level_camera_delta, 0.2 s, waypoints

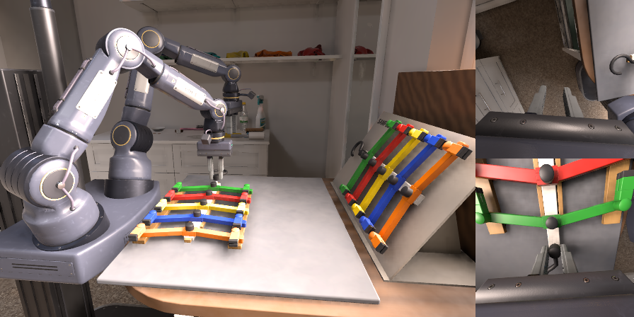R -79 315 904, 0 100 0, -99 0 12, 21. L -27 205 1149, 0 100 0, -45 0 -89, 30. Base. Camera 1190, -1 27 96, 100 2 0

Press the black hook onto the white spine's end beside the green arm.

R501504499500501500479 B500500500
